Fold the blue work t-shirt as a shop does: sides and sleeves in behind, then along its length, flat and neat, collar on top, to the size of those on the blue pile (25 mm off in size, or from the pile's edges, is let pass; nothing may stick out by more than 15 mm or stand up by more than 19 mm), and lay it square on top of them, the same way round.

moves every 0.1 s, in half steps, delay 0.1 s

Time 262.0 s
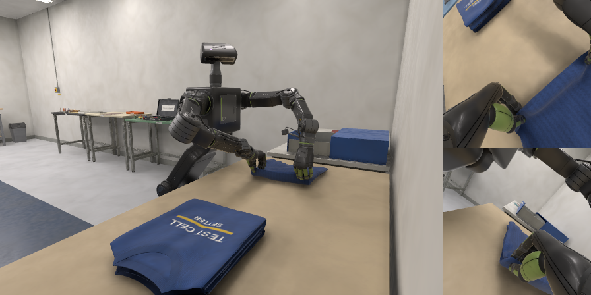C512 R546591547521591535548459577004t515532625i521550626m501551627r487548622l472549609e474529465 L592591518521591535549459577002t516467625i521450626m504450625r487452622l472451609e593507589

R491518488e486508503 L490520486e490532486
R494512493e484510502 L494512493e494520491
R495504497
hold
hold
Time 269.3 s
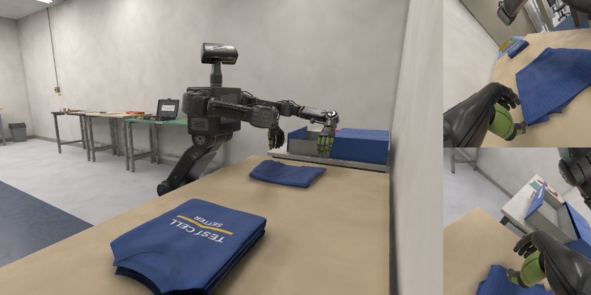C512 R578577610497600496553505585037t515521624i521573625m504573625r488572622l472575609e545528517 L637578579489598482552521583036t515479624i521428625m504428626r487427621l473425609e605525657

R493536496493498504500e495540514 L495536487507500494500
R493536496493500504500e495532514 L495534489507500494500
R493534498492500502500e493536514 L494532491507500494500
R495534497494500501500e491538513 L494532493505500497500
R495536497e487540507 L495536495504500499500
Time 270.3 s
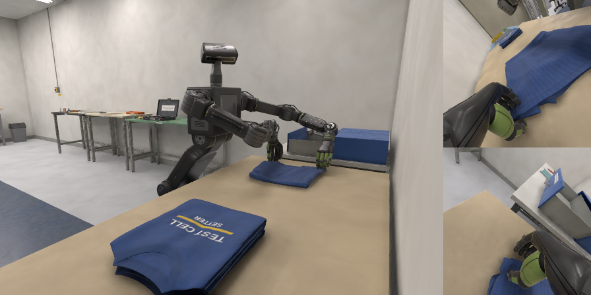C512 R576596608494599489553512584037t515521624i521573625m504573625r488572622l472575609e540546521 L636596576493599489552513584036t515479624i521428625m504428626r487427621l473425609e605531651

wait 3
Lm500499499
hold
L495498497
hold
hold
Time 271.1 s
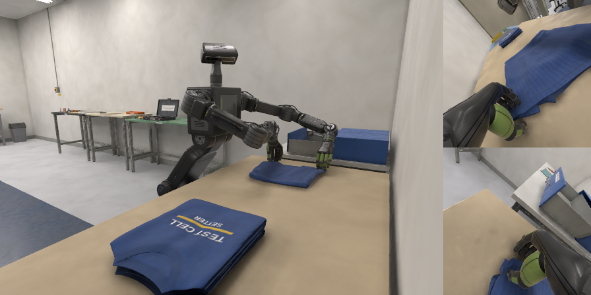C512 R576596608493599490553512584037t515521624i521573625m504573625r488572622l472575609e540546521 L636596576493599489552513584036t515479624i521428625m504427625r487427621l473425609e605532651

Lm500500501
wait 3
R498502500 L498502499
R498506500 L498504499
R498508499 L498506499
R496506499 L498506500
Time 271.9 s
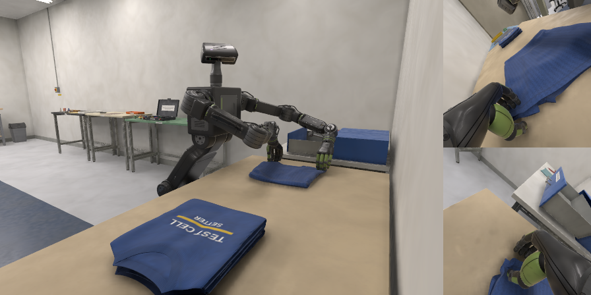C512 R577597608494599490553512584037t515521624i521573625m504573625r488572622l472575609e540547521 L635597576493599489552513584036t515479624i521428625m504428625r487427621l473425609e605532650

R496504499 L496504501501500498500
Lm499499500
Ri500500501 Li501500500
Rt500501500
Ri500500501 Lm500499501
hold
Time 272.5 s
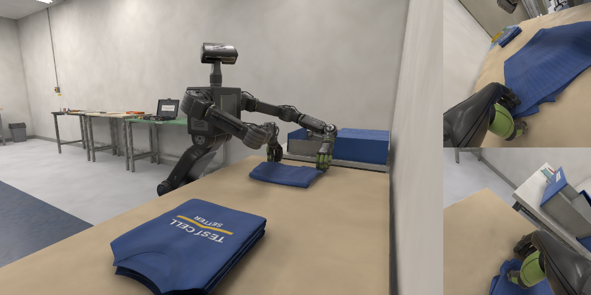C512 R576597609494599490553512584036t515521624i521572626m504573625r488572622l472575609e539547521 L635597576494599489552513584036t515479624i521428625m504428625r487427621l473425609e604532650

R498502499
Li500499500
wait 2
Rt499501500
Rt499501501
hold
Rt500503500i500497500m500498500r500497500l500497500 Lt500498500i500501500m500502500r500502500l500502500
R497502495t500508500i500494500m500496501r500494500l500495500 L498504499499500502500t500495500i500504500m500505500r500505500l500505500
R494502493l500495500 L496504499495500503500
R494500491498500500500t500507500i500494500m500495500r500494499l500495500 L495504497495500503500t500496500i500504500m500505500r500505500l500505500
R494500493497500503500t500507499i500494500m500494500r500494499l500495500 L495504497t500496500i500504500m500505500r500504500l500505500
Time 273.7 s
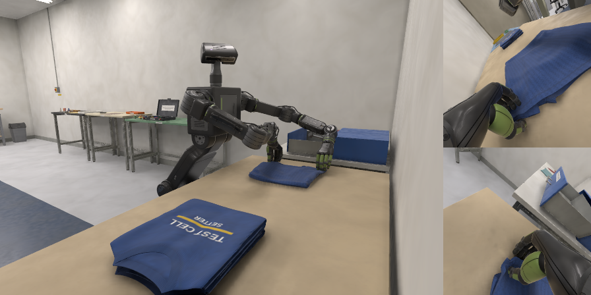C512 R576598607494599489553512584024t515528625i521565626m504568626r488566622l472569609e539547521 L635597575492599486552517584028t515475624i521431625m504432625r488432621l473431609e604533650

R494500493497500503500t500507499i500494500m500494500r500494500l500495500 L495504495499500502500t500496500i500504500m500505500r500504500l500505500
R495500495496500501500t500506500i500494500m500495500l500495500 L493504496497500503500t500496500i500504500m500505500r500505500l500505500
R495500495496500501500i500494500m500494500r500495500l501495500 L493504498497500503500t500496500i500504500m500505500l500504500
R495500495497500503500t500505500i500494500m500494500r500495500l501495500e498508507 L495504497496500501500t500496500m500505500r500505500l500505500
R497500495t501507499i500493499m500494499r500495500l500495500e493516506 L495502495t500496500i500503500m500505500r500505500l500505500
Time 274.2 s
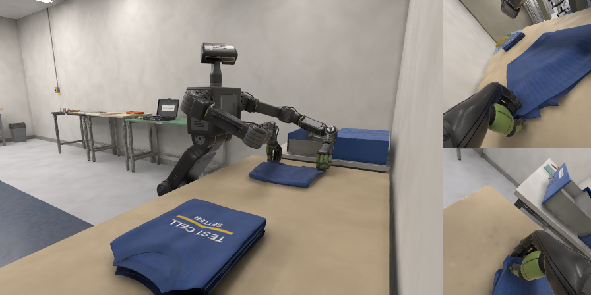C512 R575598606491599486552517584009t515534625i521557626m504559626r488558622l473561609e539547521 L634597574489598482552521583016t515469624i521438625m504439625r487439621l472438609e604534650

R497498495498500500500t500507499i500493499m500494499r500495500l500495500e492516502 L493502496t500495500i500503500m500505500r500505500l500505500
R494498493t500507500i500493499m500494500r500494500l500495500e494512500 L493500496t500495500i500503501m500505500r500505500l500505500
R494498493t500501500i500493499m500495500r500494500l500495500 L495500497t500495500i500503501m500505500r500505500l500505500
R495498495t500501499i500493498m500494499r500494499l500495500 L495500497t500494500i500504501m500505500r500505500l500505500
R497498497m500493499r500495499l500495500 Lt500493500i500505500m500506500r500505500l500505500
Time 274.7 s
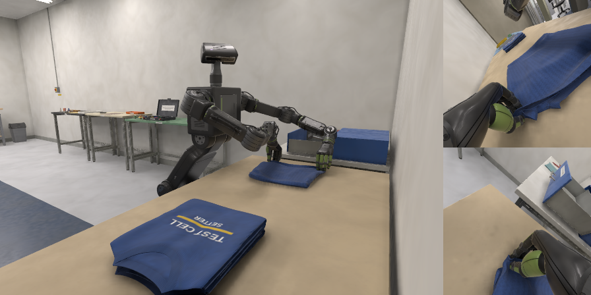C512 R574597605490598485552518583003t515535626i522552626m504554626r488551622l472554609e538549521 L634597572489598482552521583007t515466625i521443626m504445626r487446622l472446609e604534650

R497498497t501508498i499497499m500497499l500496500 Lt501492499i500506499m500506499r500505500l500505500
Rt502521493i498491496m500496497 Lt501496499i500507499m500507499r500505500
Rt503533487i498485493m501494495 L498502500i500507499m500502499
Rt505538482i498480491m501491494 Li500507498
R498494500 L498500500502500500500t501483496m501505498
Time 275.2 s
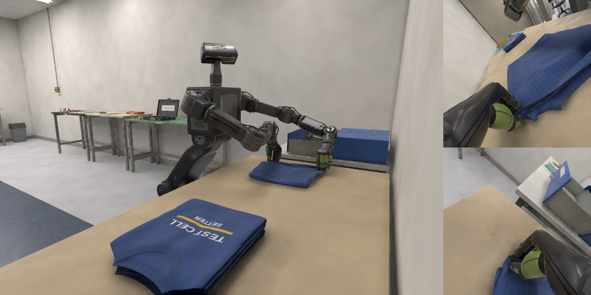C512 R574597604491598485552518583000t514537625i520552626m504553626r488547622l472549609e538549520 L633597572489598482552521583003t515467626i521449626m504448626r487453622l472451609e604534650

R498490499501500498500 L498496500t503471490i499511495m501508496
R498486499505500497500 L496488501504500499500t504461482i498517492m501511494
R497482497505500497500m501490495 L496482499505500497500t505462481i498518491m501511494
R495476495505500497500 L495476495507500494500t505464482
R494472493507500496500e501484481 L493472496507500494500
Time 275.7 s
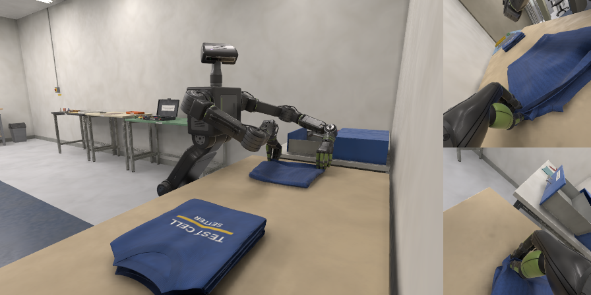C512 R574593604493599489553513584000t515538625i521552626m504553626r488547621l472549609e537549518 L633594572491599486552517584000t514461625i521447626m504449626r487453622l472451609e605532651

R494470493507500496500m500489495e503480479 L492470494507500496500
R496472493505500497500 L492470492507500496500
R494472491505500497500 L491470490507500496500
R491472490505500497500t505536482 L491470490507500496500
R491476490503500497500 L489474490505500497500
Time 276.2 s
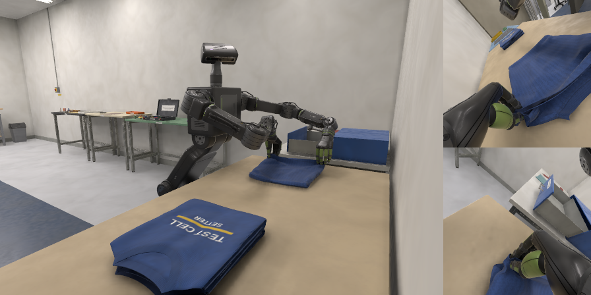C512 R573587602496600494553507585000t515538625i521552626m503552626r488547621l472549609e537546514 L632587570495600492552510585000t514460625i521447626m504449626r487453622l472451609e606527651

R494478491503500497500 L491476490505500497500
R494482493504500499500i498479490 L492482492503500497500
R495488495 L494486493501500498500
R495492497502500500500 L495492497
hold
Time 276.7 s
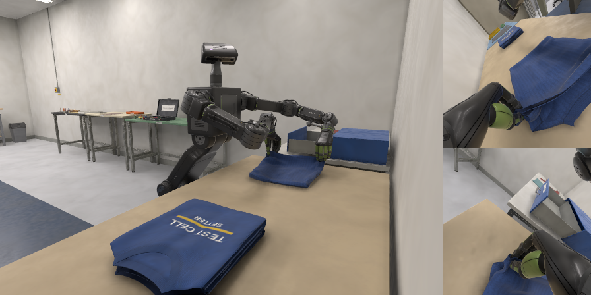C512 R572582601498600497553504585000t514538625i521552626m503553626r488547621l472549609e536545510 L630582568497600495553506585000t514460625i521447626m504449626r487453622l472451609e606524650

R498498499
hold
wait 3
R494488493501500498500 L494488493502500500500
R491478488 L491478488503500497500
R487470481503500497500 L485468481505500497500
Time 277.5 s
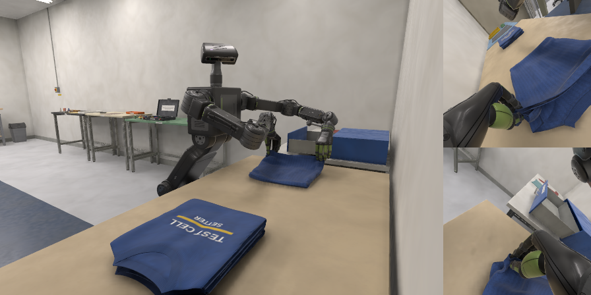C512 R572580599499600498553503585000t514538625i521552626m503553626r488547621l472549609e535544508 L630580567498600496553504585000t514460625i521447626m504449626r487453622l472451609e607523650

R482462476505500497500 L482462476507500496500
R478456468507500496500 L477454467509502494500
R474452461507500496500 L474452461509500494500
R471458458507500496500 L471456458509500494500
R471462458509500494500 L471462458509500494500
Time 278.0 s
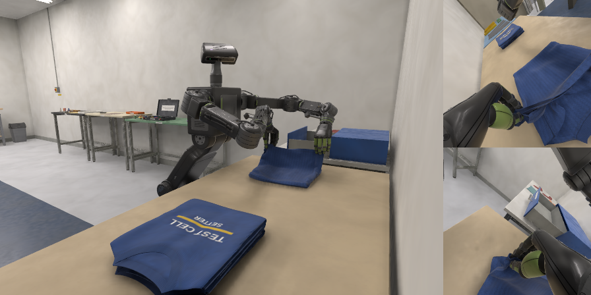C512 R566569590503600504553495585000t514538625i521552626m503553626r488547621l472549609e530541497 L624569558503600504553495585000t514460625i521447626m504449626r487453622l472451609e608515643

R470468456509500494500 L470468454509500494500
R469474452507500496500 L469474452509500496500
R467478449507500496500 L467478449509500496500
R464480447507500496500 L466480447507500494500
R464484445507500496500 L464480445507500494500
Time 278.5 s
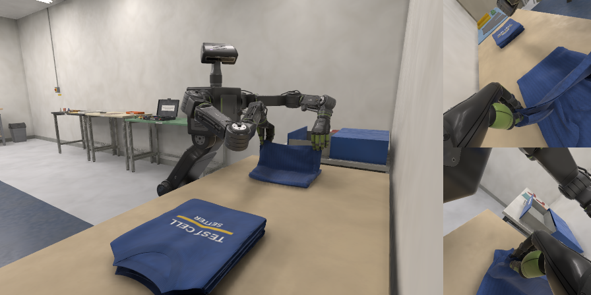C512 R559563579507599511553487584000t514538625i521552626m503553626r488547621l472549609e519541486 L617563546507599512553486584000t514460625i521447626m504449626r487453622l472451609e608511633

R464486445507500496500 L462484446507500494500
R464490445507500496500 L464488445507500494500e489478439
R464494447507500496500 L464492445507500496500
R464496447507500496500 L464496445507500496500
R464498447507500496500 L464500445507500494500
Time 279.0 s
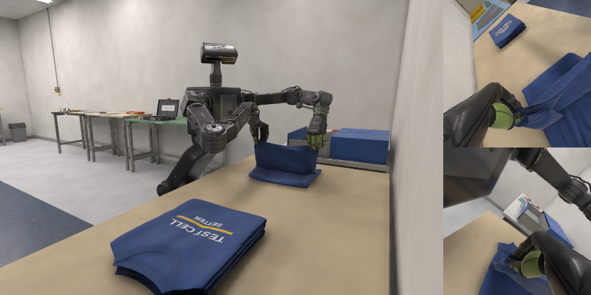C512 R548560562512597519552478582000t514538625i521552626m503553626r488547621l472549609e492539471 L606560530512597520552477583000t514460625i521448626m504449626r487453622l472451609e605505613

R464500447507500496500 L464500445505500495500
R467502449507500496500 L467500449505500495500
R470502454505500497500 L470502456505500497500
R474504463505500497500 L474504463505500497500
R483504473 L481504474503500497500
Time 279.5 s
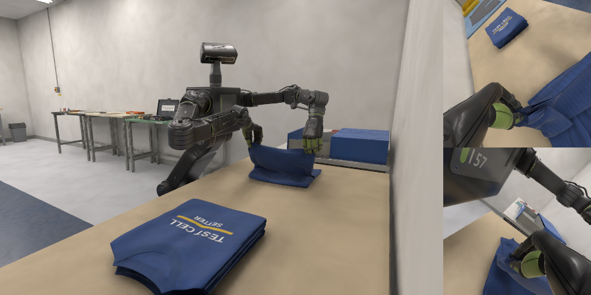C512 R540561549516596524551471581000t514538625i521552626m503553626r488547621l472549609e470535467 L598561517515596525551471581000t514460625i521448626m504449626r487453622l472451609e599504599

R489502482502500500500 L487502483501500498500
R494500493 L494500493
hold
L499498502
hold
